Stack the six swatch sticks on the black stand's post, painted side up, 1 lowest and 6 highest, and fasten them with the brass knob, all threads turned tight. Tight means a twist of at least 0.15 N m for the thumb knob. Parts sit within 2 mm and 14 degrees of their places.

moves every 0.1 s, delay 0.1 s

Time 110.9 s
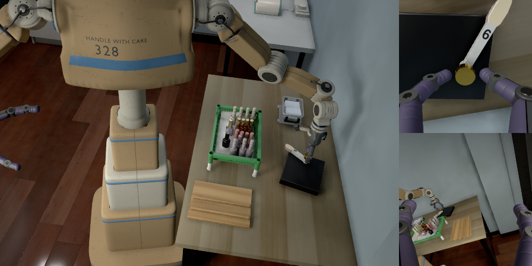C543 R407660412599507492489543410126t500426646i500574647e335667471 L626762509500600501519499598037t500527646i500474647e577679535

L499499501499443500500
L499499500500442500500e483516493
L499499500500442500500
L499499501500443499500
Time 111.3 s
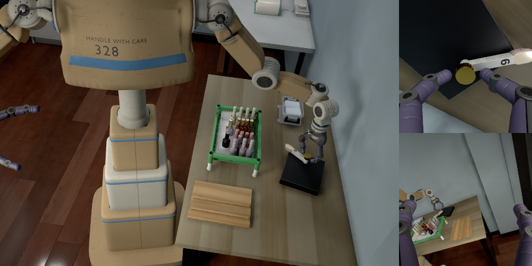C543 R407660413599507492489543410126t500426646i500574647e335667471 L626762509500600500438500578037t500527646i500474647e572684533

L499498501500443499500
L499498501500442500500
L499499500500442500500
L500499500501443499500
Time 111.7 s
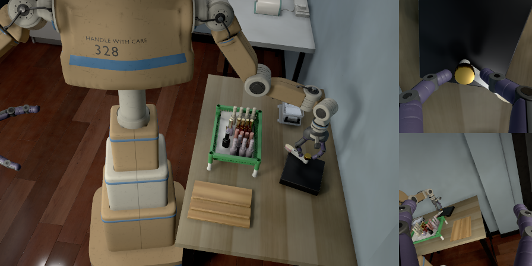C543 R407660412599507492489543410126t500426646i500574647e335667471 L626762509500600499400500505037t500527646i500474647e565690529

L500499501501443499500
L499498501500443500500
L500498501500442500500
L500499501500443499500
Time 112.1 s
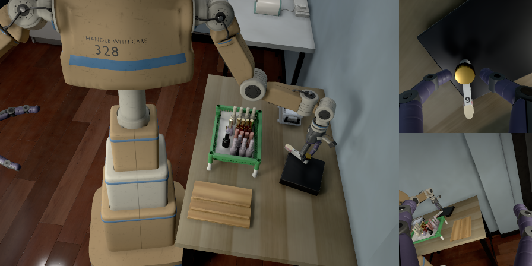C543 R407660412599507492489543410126t500426646i500574647e335667471 L626762509500600499430499428037t500527646i500474647e561692525

L500499500501442499500
L500499500501442500500
L500498501500442500500
L500498501500441500500
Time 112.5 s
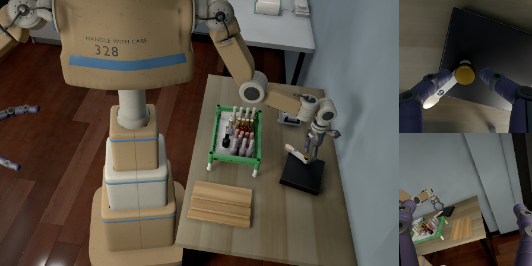C543 R407660412599507492489543410126t500426646i500574647e335667471 L626762509500600500509500400037t500527646i500474647e561692522

L499499501500442500500e504494490
L500499501501442500500
L500499501501443500500
L500498501500442500500
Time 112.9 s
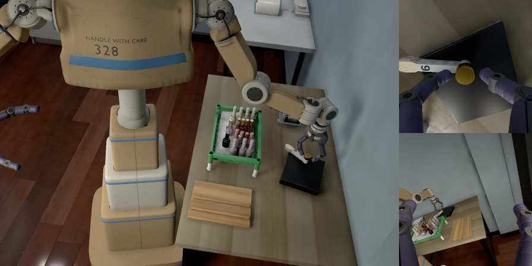C543 R407660413599507492489543410126t500426646i500574647e335666472 L626762509500600500581500441037t500527646i500474647e562689517

L500498501500442500500e509489486
L499499501500442500500
L500499502500442500500
L500498501500446500500e519474482
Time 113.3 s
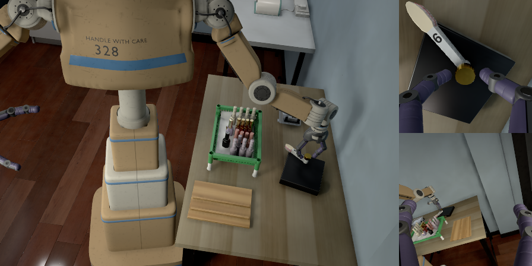C543 R407660412599507492489543410126t500426646i500574647e335667472 L626762509501600499597499523037t500527646i500474647e566685511

L499498500500466501500
L498498500501488501500
hold
hold
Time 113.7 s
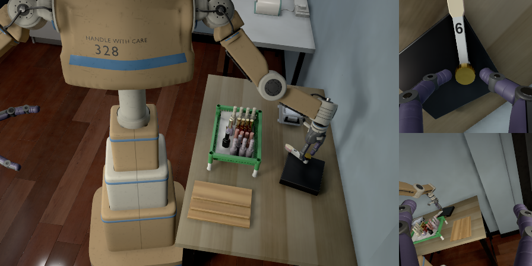C543 R407660412599507492489543410126t500426646i500574647e335666472 L626762509500600500579499561037t500527646i500474647e571678507

Lt500496500i500505500
hold
Lt500496500i500505500
Lt500496500i500505500
Lt500496500i500505500
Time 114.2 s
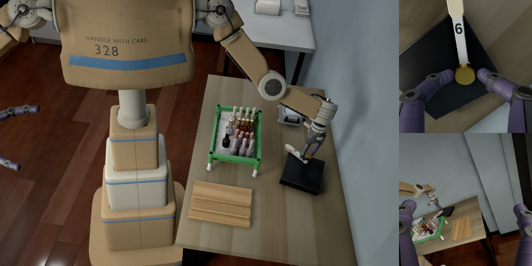C543 R407660412599507492489543410126t500426646i500574647e335666472 L626762509500600501580499560028t500523646i500478647e571678507

Lt500496501i500500499
Lt500501500i500502499
L499499501t500490496i500519493
Lt500479490i500534484
Lt500471485i500543475
L500498501500504500500i500541475
L500498501500524500500t500471485i500541475
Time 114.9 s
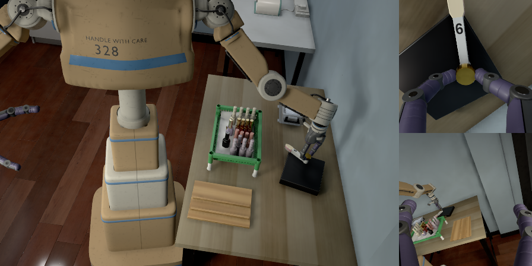C543 R407660412599507492489543410126t500426646i500574647e335666472 L626762509500600501580499560020t500519645i500482646e571678507

L500498501500546500500
L500498501499556500500
L500498501499558499500
L499498501500559499500
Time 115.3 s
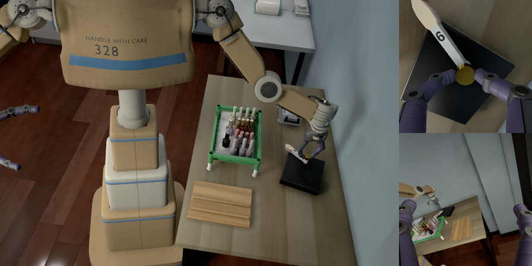C543 R407660412599507492489543410126t500426646i500574647e335666472 L626762509500600500600500509020t500519645i500482646e569681509

L499498500500559500500
L499498500500559500500e489514515
L499498500499558500500
L499498501499560500500
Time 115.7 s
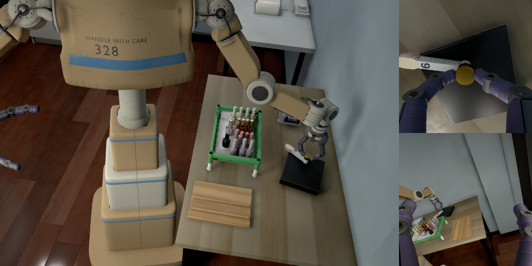C543 R407660413599507492489543410126t500426646i500574647e335666472 L626762509500600500572500431020t500519645i500482646e565687514

L499498501499559500500
L499498500499558499500
L499498500499559499500
L499498501499558500500
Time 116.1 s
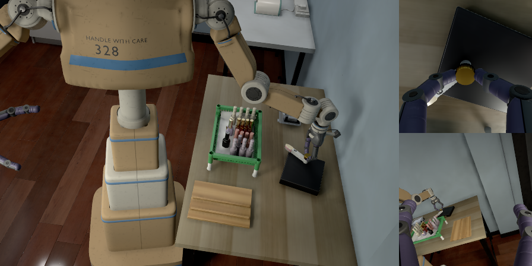C543 R407660412599507492489543410126t500426646i500574647e335666472 L626762509500600500492500400020t500518645i500482646e561691520

L499498501500558500500
L499498501499558500500
L499498501499559500500
L499498501499559500500
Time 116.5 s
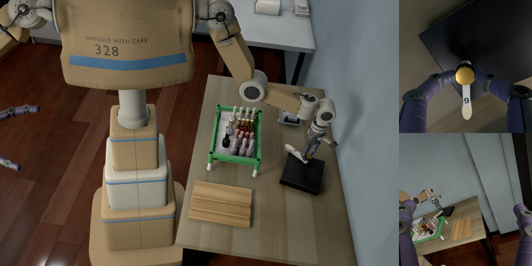C543 R407660412599507492489543410126t500426646i500574647e335666471 L626762509500600500420500440020t500518645i500482646e561692524

L499498501499559500500
L499498501500558500500
L499498501500559500500e512493510
L499498501499558500500
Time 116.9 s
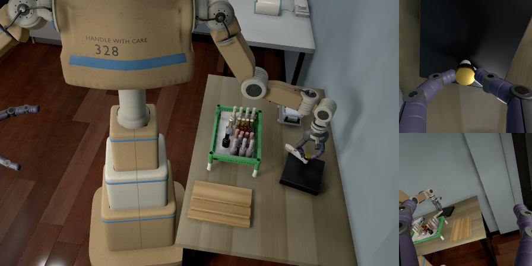C543 R407660412599507492489543410126t500426646i500574647e335666472 L626763509500600500403500523020t500518645i500482646e562691527

L499498501499558501500
L499498501500559501500
L499498501500557500500
L499498501500547500500
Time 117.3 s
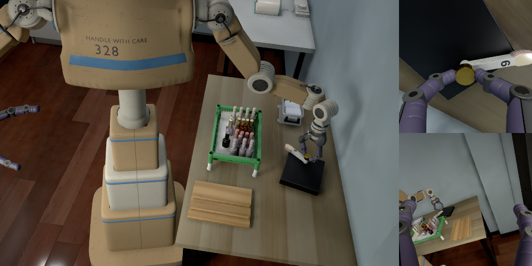C543 R407660413599507492489543410126t500426646i500574647e335666472 L626763509500600500455500589020t500518645i500482646e568687532

L499498501500537501500
L499498501500533501500
L499498501499532500500
L499498501499532500500
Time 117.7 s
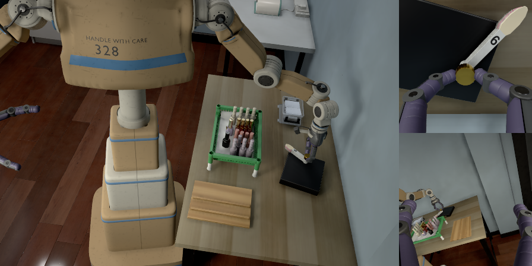C543 R407660412599507492489543410126t500426646i500574647e335666472 L626763509500600500514500599020t500519645i500482646e573682534

L499498501500531500500
L499498501500532500500
L499498501500532500500
L499498501500532500500
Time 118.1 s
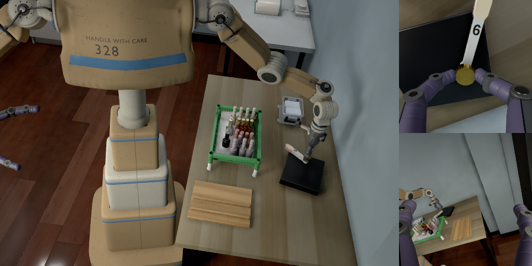C543 R407660413599507492489543410126t500426646i500574647e335666472 L626763509500600500558500581020t500519645i500482646e577679535

L499498501500532500500
L499498501500532500500
L499498501500531500500
L499498501500523500500e501499499
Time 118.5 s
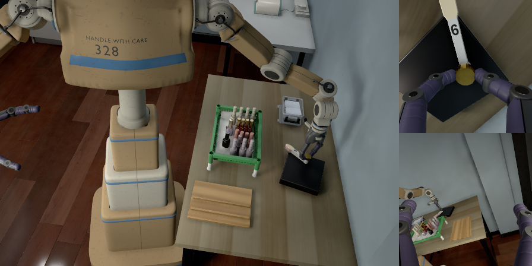C543 R407660412599507492489543410126t500426646i500574647e335666472 L626763509500600500589500546020t500519645i500482646e580676535

L499498501500516500500
L499498501500496500500
hold
hold
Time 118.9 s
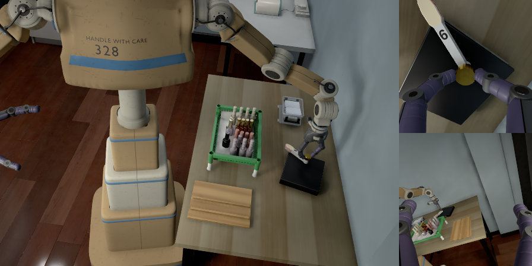C543 R407660412599507492489543410126t500426646i500574647e335667472 L626763509500600500595500530020t500519645i500482646e580675535

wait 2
Lt500481492i500529487
Lt500495499i500507498
Lt500501500i500499500
Lt500503500i500497500
Lt500506500i500493500
